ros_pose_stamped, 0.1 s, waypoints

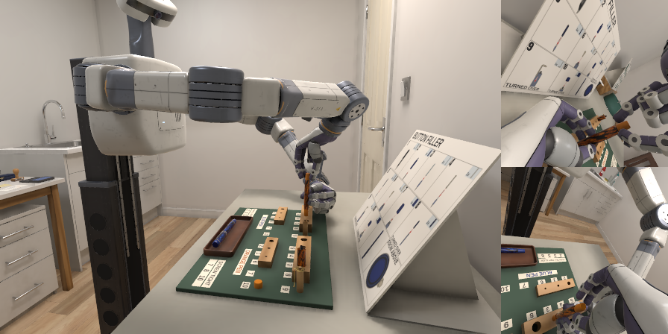R 547 -46 951, -4 3 -100, -69 72 5, 19, tips 15 30 124, 24 64 126, 6 63 125, -10 40 66, -22 39 59. L 550 -41 884, -55 -83 5, -82 55 18, 9, tips 15 -33 125, 25 -55 125, 5 -58 125, -10 -43 56, -22 -42 51. Base. Camera 570 -825 1121, -22 96 -18, 97 22 -3
right_pose: {position: {x: 0.5472, y: -0.0461, z: 0.9509}, orientation: {x: 0.371, y: -0.928, z: -0.020, w: 0.013}}
right_gripper: {position: 0.0186}
right_thumb: {thumb_x: 0.0150, thumb_y: 0.0299, thumb_z: 0.1241}
right_index: {index_x: 0.0238, index_y: 0.0638, index_z: 0.1256}
right_middle: {middle_x: 0.0060, middle_y: 0.0633, middle_z: 0.1254}
right_ring: {ring_x: -0.0100, ring_y: 0.0401, ring_z: 0.0658}
right_little: {little_x: -0.0217, little_y: 0.0394, little_z: 0.0592}
left_pose: {position: {x: 0.5502, y: -0.0413, z: 0.8838}, orientation: {x: 0.381, y: -0.574, z: 0.284, w: 0.667}}
left_gripper: {position: 0.0088}
left_thumb: {thumb_x: 0.0152, thumb_y: -0.0331, thumb_z: 0.1246}
left_index: {index_x: 0.0249, index_y: -0.0554, index_z: 0.1254}
left_middle: {middle_x: 0.0055, middle_y: -0.0584, middle_z: 0.1253}
left_ring: {ring_x: -0.0100, ring_y: -0.0431, ring_z: 0.0557}
left_little: {little_x: -0.0216, little_y: -0.0417, little_z: 0.0506}
base: {forward: 0.0000, left: 0.0000, turn_left: 0.000}

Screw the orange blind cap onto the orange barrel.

right_pose: {position: {x: 0.5466, y: -0.0459, z: 0.9509}, orientation: {x: 0.588, y: -0.808, z: -0.021, w: 0.009}}
right_gripper: {position: 0.0185}
right_thumb: {thumb_x: 0.0150, thumb_y: 0.0301, thumb_z: 0.1241}
right_index: {index_x: 0.0238, index_y: 0.0636, index_z: 0.1248}
right_middle: {middle_x: 0.0060, middle_y: 0.0632, middle_z: 0.1254}
right_little: {little_x: -0.0214, little_y: 0.0392, little_z: 0.0588}
left_pose: {position: {x: 0.5498, y: -0.0412, z: 0.8848}, orientation: {x: 0.386, y: -0.570, z: 0.279, w: 0.669}}
left_gripper: {position: 0.0000}
left_thumb: {thumb_x: 0.0187, thumb_y: -0.0553, thumb_z: 0.1165}
left_index: {index_x: 0.0213, index_y: -0.0423, index_z: 0.1201}
left_middle: {middle_x: 0.0055, middle_y: -0.0488, middle_z: 0.1207}
left_ring: {ring_x: -0.0105, ring_y: -0.0428, ring_z: 0.0555}
left_little: {little_x: -0.0212, little_y: -0.0417, little_z: 0.0505}
base: {forward: 0.0000, left: 0.0003, turn_left: 0.000}
